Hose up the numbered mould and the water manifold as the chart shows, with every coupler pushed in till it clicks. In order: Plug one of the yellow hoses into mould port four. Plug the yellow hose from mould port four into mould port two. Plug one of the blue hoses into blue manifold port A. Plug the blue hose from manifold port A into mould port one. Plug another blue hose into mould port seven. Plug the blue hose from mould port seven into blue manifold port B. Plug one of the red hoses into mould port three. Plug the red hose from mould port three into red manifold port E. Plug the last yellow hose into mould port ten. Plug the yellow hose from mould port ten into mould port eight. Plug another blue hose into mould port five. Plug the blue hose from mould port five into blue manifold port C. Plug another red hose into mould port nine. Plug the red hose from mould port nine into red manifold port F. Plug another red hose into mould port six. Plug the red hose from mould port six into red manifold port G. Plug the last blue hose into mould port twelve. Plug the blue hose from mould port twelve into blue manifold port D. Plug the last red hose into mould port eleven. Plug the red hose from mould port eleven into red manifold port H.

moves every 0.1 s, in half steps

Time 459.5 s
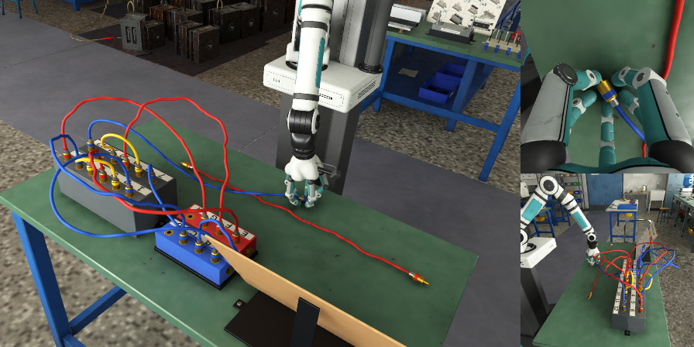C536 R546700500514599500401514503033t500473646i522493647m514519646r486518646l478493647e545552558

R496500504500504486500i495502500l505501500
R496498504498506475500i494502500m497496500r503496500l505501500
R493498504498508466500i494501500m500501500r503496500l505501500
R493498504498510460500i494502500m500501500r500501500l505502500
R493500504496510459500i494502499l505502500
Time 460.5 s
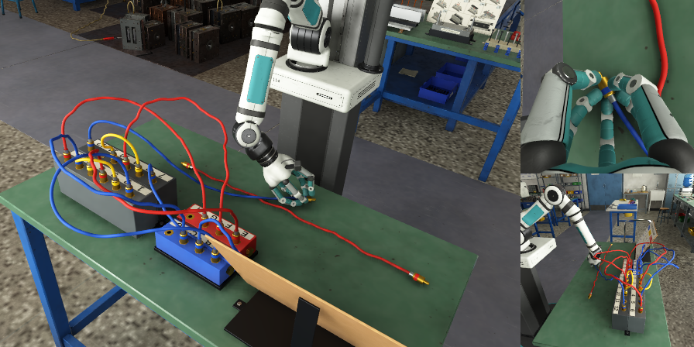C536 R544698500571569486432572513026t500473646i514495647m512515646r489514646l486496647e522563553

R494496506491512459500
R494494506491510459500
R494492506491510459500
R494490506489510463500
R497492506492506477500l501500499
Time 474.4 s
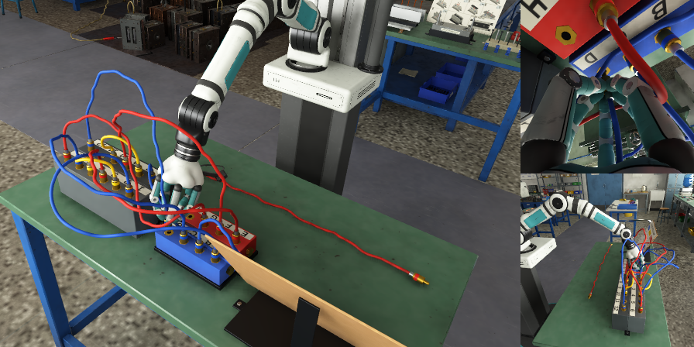C536 R458677448475592470450461423013t500484642i510494647m509510645r489510646l490494646e517571550

hold
hold
R501500504
hold
hold
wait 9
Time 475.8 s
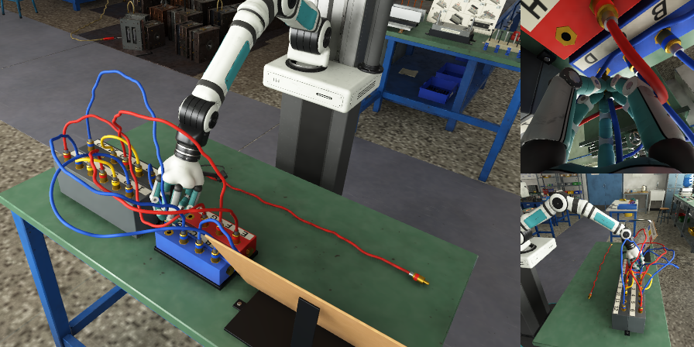C536 R458677448475592470450461423013t500484642i510494647m509510645r489510646l490494646e517571550

hold
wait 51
R500502503
R500506503501500499500
R500512503
R500512503
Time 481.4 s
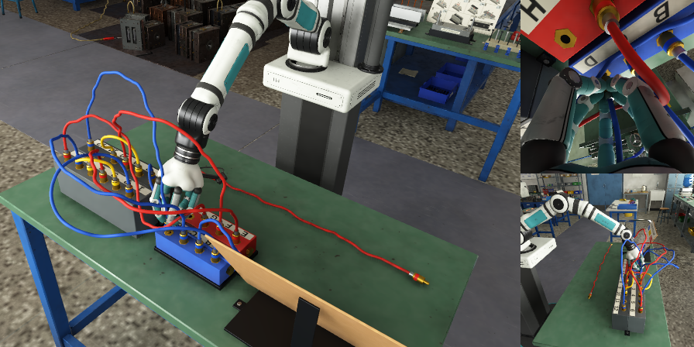C536 R458679448476593471449462422013t500484642i510495647m509510645r489510646l490494646e517573549

hold
hold
hold
hold
hold
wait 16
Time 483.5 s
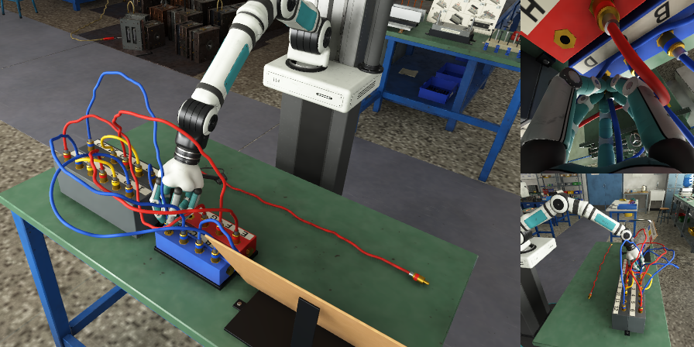C536 R458679448476592471449462422013t500484642i510495647m509510645r489510646l490494646e516573549

R500506506t500509495i474511481m486483485r518481483l523511482
R500506506499500499500t500517489i464514467m479474473r524472470l533515469
R500510503t500518488i462515464m478472470r525470467l535515466
R500514503r526471467l535515466
R501518504m478473470r526471467
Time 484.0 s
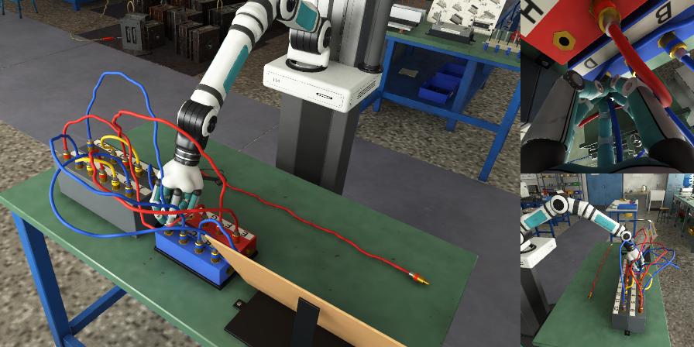C536 R458680448476592470449462423008t500490640i509495646m509509644r489508645l490494646e516573549

R501520504i462515463l535516466
R501524504
R501528504
R501526504
hold
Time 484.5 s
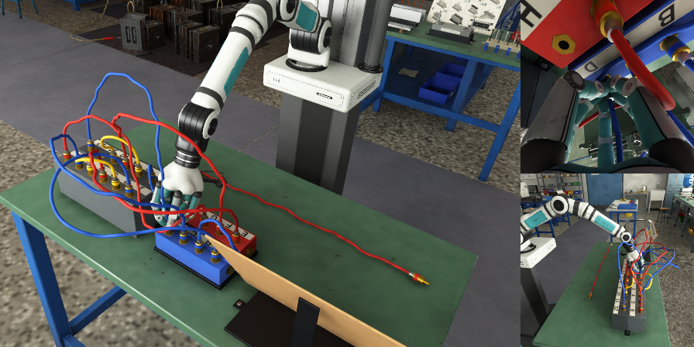C536 R458682448476592470449461423008t500490640i509495646m509509644r489508645l490494646e516574548

hold
hold
hold
hold
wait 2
R500514506
